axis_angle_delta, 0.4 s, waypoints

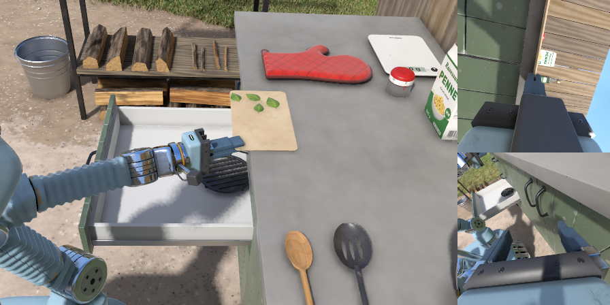R 383 -302 370, 34 81 -47, 90 -42 -7, 94. L 437 333 435, 94 35 0, 0 0 100, 2. Camera 347 -483 1138, 7 74 -66, 100 -4 6

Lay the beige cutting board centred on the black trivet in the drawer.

right position: 0.0 0.0 0.0; rotation: -0.67 -0.67 0.32 0.1
left position: -2.1 0.8 0.8; rotation: -0.75 0.64 -0.14 0.2; gripper: 0.0
